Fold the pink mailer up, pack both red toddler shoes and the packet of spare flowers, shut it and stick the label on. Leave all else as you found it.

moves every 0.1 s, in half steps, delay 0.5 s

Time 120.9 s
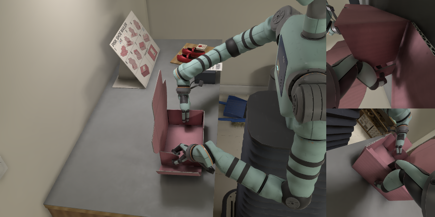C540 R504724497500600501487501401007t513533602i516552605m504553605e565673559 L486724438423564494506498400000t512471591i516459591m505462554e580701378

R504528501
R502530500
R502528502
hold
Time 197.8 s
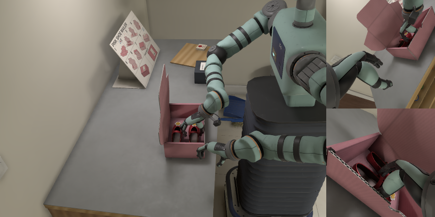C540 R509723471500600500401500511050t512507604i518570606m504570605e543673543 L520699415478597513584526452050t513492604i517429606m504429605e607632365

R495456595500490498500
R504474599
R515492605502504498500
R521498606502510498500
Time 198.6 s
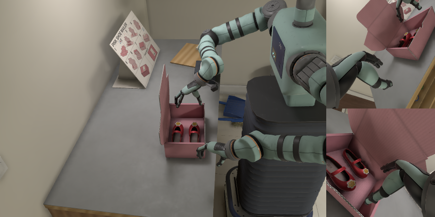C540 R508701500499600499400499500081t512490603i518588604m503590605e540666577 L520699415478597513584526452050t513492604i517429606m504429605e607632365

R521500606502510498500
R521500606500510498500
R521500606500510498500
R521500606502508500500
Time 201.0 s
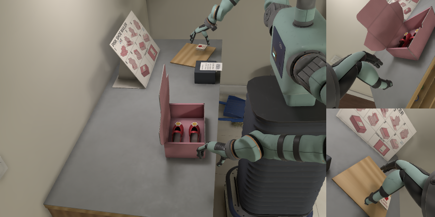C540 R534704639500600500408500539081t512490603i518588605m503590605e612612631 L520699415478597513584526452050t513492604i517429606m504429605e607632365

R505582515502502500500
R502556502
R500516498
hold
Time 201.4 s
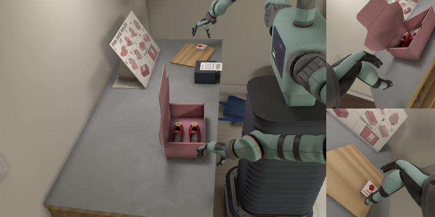C540 R538706660500600500410500545081t512490603i518588605m503590605e612616632 L520699415478597513584526452050t513492604i517429606m504429605e607632365

hold
hold
hold
R500498498
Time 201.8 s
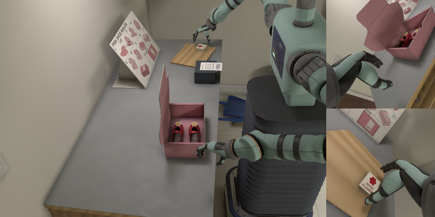C540 R539719664500600500411500546081t512490603i518588605m503590605e610626635 L520699415478597513584526452050t513492604i517429606m504429605e607632365

hold
R500498498
hold
hold
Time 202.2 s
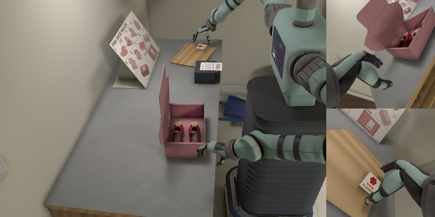C540 R539719664500600500411500546081t512490603i518588605m503590605e610626635 L520699415478597513584526452050t513492604i517429606m504429605e607632365

hold
hold
hold
hold
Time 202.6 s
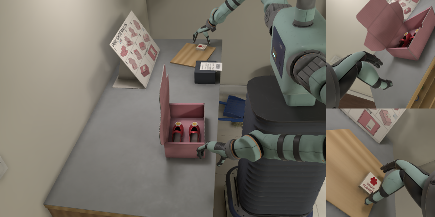C540 R538719664500600500411500546081t512490603i518588605m503590605e610626635 L520699415478597513584526452050t513492604i517429606m504429605e607632365

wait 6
R502514500t500508502i500496501m500497500
R500530500t500510502i500495501m500495500
R500536500t500509501i500495500m500495500
R502532500t500506500i500499499m500495500
R502518500t500503500i500502499m500495500e494512501
Rt500505500i500503498m500495500
R500496498t500505500i500503498m500495500
Ri500504498m500495500
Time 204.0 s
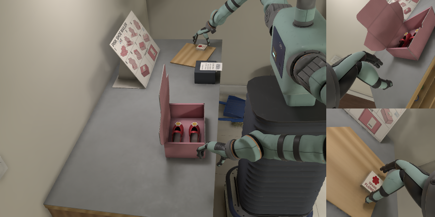C540 R538723664500600500411500546078t512495604i518583606m504587605e610630635 L520699415478597513584526452050t513492604i517429606m504429605e607632365

Rt500504500i500508498m500495500
Rt500505500m500495500
Rm500495500
Rt500504500m500495500
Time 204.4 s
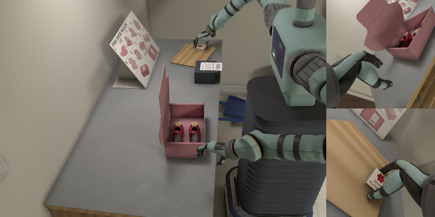C540 R538728664500600500411500546066t512501605i518579607m504581605e609633636 L520699415478597513584526452050t513492604i517429606m504429605e607632365

Rt500499500m500498500
Rt500504500i500497501
Rt501510500i500494502m500498500
Rt501515498i500491502m500496499
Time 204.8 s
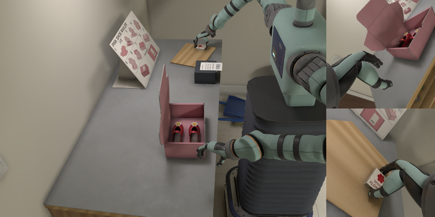C540 R538728664500600500411500546061t512506605i518584606m504576605e609633636 L520699415478597513584526452050t513492604i517429606m504429605e607632365

Rt500513499
Ri500495501m500492499
R502492498i500496501m500488499
R501466496t499510498i500496500
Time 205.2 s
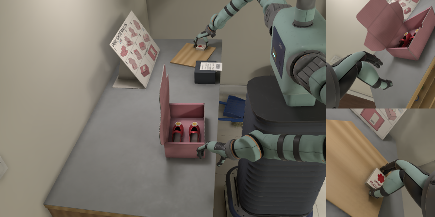C540 R538728664500600500411500546060t513508605i518587605m504573605e609633636 L520699415478597513584526452050t513492604i517429606m504429605e607632365

R498438487
R497424465500498500500i500498500m501490499
R494418442500496500500
R492422429500494500500
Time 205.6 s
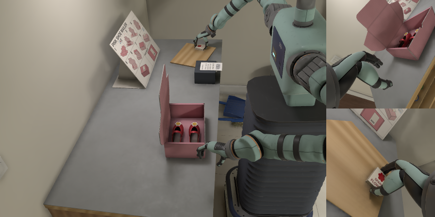C540 R538728664500600500411500546051t513513605i518578607m503576605e609633636 L520699415478597513584526452050t513492604i517429606m504429605e607632365

R490432420498494500500
R488458410498494500500
R486482399498494500500
R485494395498494500500
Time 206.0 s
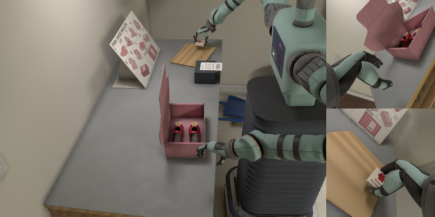C540 R537717661500600500411500545050t513512604i518576607m503574605e610624634 L520699415478597513584526452050t513492604i517429606m504429605e607632365

R485496395498492500500
R485494395500492500500
R487494395500492500500
R485494395498492500500
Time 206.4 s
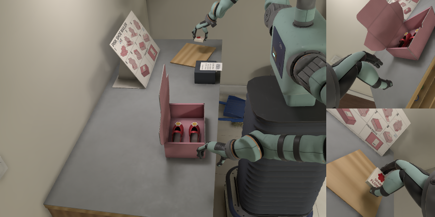C540 R534703640500600501409500541051t513512604i518576607m504574605e612612631 L520699415478597513584526452050t513492604i517429606m504429605e607632365

R485494395498494500500
R484494397500494500500
R484494397500492500500
R484494397500492500500e430582492
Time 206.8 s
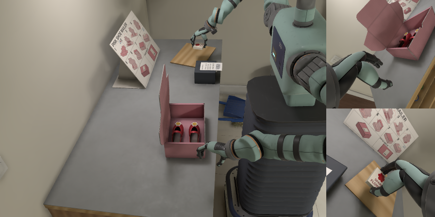C540 R530702617500600501407500536051t513512604i518576607m504574605e609619633 L520699415478597513584526452050t513492604i517429606m504429605e607632365

R486494397500492500500e420578480
R485494395500492502500e413574468
R485494395500494502500
R487492395500494500500
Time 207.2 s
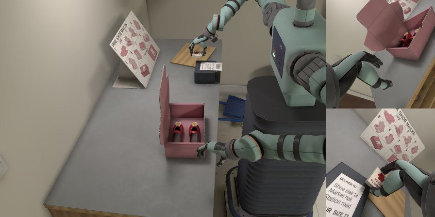C540 R527702594500600500405500532051t513512604i518576607m504574605e599637635 L520699415478597513584526452050t513492604i517429606m504429605e607632365

R486494397500492500500
R486494397500492500500
R486494397498492500500
R486494397498494500500
